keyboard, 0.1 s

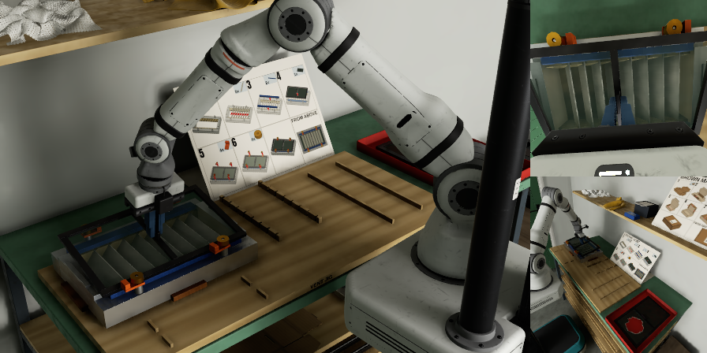R -239 776 1206, -12 98 15, 79 0 62, 7. Camera 886, -1 48 88, 100 1 0

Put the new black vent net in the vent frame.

> f1 k1 l1 x7
